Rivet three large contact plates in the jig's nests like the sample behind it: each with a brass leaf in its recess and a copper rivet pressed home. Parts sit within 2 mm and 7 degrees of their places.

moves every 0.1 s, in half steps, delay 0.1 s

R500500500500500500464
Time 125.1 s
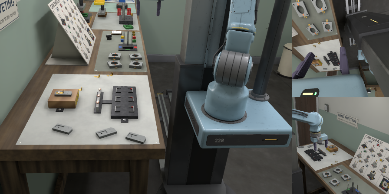C528 R513569559499600500600501509072e588504528

R500500496500502500500
R500500486500506500500
R496500465500514500500
R492500441500524500500
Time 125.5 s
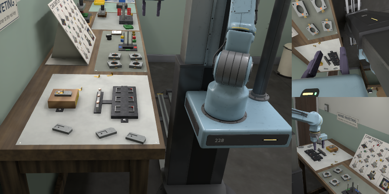C528 R513569558499600500600501507048e588503527

R492500422500532500500
R492500415500534500500
R491500414500534500500
R492502412500536500500
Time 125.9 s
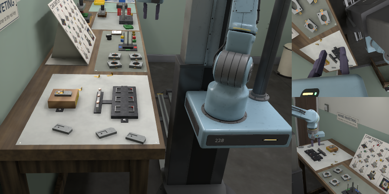C528 R511569543499600500599501486036e586498516

R492506412500536500500
R492510415498536499500
R491516414498536499500
R492522415500534500500
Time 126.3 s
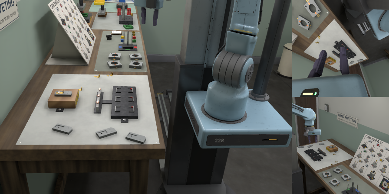C528 R509570521500600500590500457036e584494502

R491530414500534500500
R491540414500536500500
R491546414500536500500
R492552415499536502500
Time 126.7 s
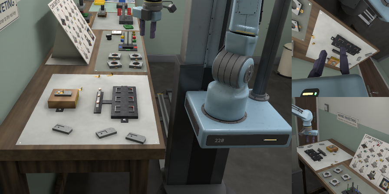C528 R507578502500600501576500435036e581492495

R491556414499536502500
R491560414500536500500
R492562415500534500500
R493562413500536500500
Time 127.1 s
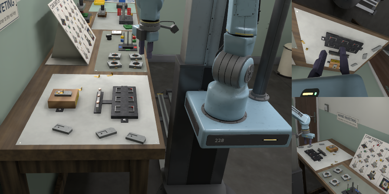C528 R505591483500600501555500417036e573492485

R492558415499536502500
R489560413499536502500
R489558413500536500500
R491552414500534500500
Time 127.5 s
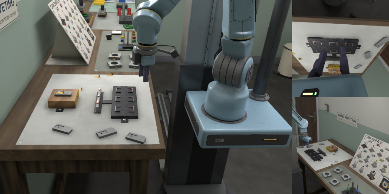C528 R504602466500600500535500406036e561494468

R491546414499534502500
R491544414499536502500
R492540412500536500500
R491532414500534500500
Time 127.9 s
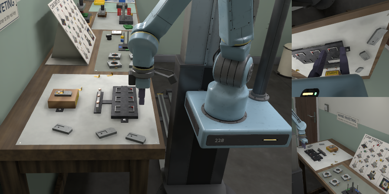C528 R502614445500600500505500400036e554499450

R489528413499534502500
R491524414499536502500
R494518420500532500500
R493512429500528500500
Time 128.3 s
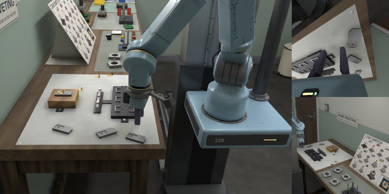C528 R500620426500600501478500402036e552507434

R493508448498522499500
R497506467497514501500
R498504485
R499502494500502500500
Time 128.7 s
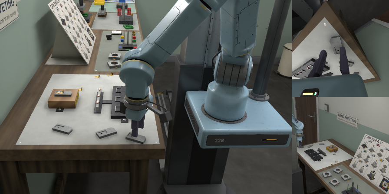C528 R499622416500600500465500406036e554511425

hold
hold
hold
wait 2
R497510498
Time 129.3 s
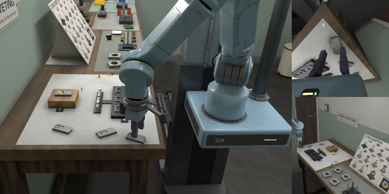C528 R499622416500600500465500406036e554512424

R495518497
R497520498
R500514500
R500510500
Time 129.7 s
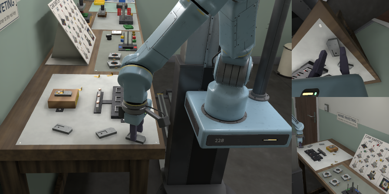C528 R498625415500600500465500406036e552514423

R500506500
R502504501
hold
R500500500
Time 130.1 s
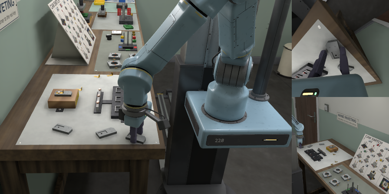C528 R498627416500600500465500406036e551514422

R500500500500502500464
hold
hold
hold
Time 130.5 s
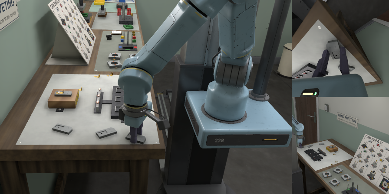C528 R498627416500600500464500407028e551514422

hold
hold
R500498500
R499488502500498500500
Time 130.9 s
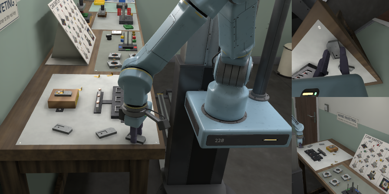C528 R498627416500600500464500407027e551514422

R498476506
R493464526500490500500
R485460550500480500500
R478472576500474500500
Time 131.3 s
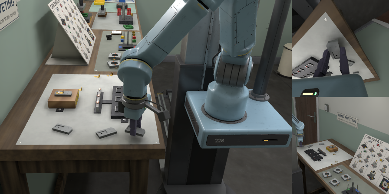C528 R497621420500600500469500405027e552511426

R476486591500468500500
R475496596500466500500
R476498594500466500500
R478502580501470498500
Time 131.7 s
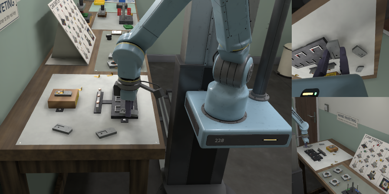C528 R492618439500600500493500400027e547506438

R481504564501476498500
R489512540500486500500
R495516523502492501500
R499514509
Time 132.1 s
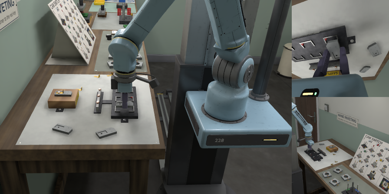C528 R488619450500600500508500400027e540505446

R499508502
hold
hold
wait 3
R500504500
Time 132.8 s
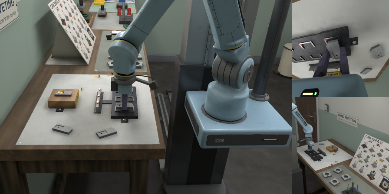C528 R488621452500600501509501400027e538506446

R502508501497500501500
R503510499
R500508500500500500500
R500508500
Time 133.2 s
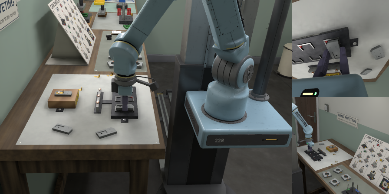C528 R488623452500600499509499400027e537507446

R500508500
hold
hold
hold
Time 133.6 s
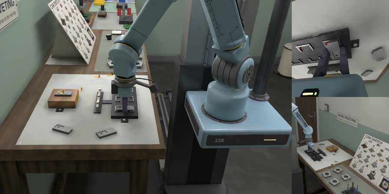C528 R488624452500600500509500400027e536507446

hold
R501502498500500500510
R501502498500500500509
hold
hold
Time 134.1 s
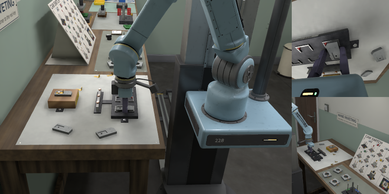C528 R488624451500600500509500400036e536507446

R500496500
R499492497
R499486497
R499482497
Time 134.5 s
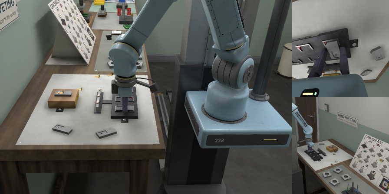C528 R488623451500600500509500400036e537507446

R497484486500494500500
R490490468500484500500
R484496447500476500500
R479500432500468500500
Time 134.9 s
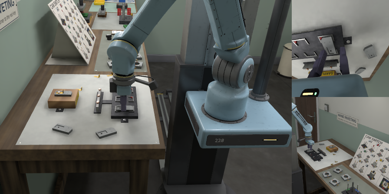C528 R488620448500600500515500401036e539506445

R479500425500466500500
R477500424500464500500
R478500427498466499500
R480504435500470500500e491520469
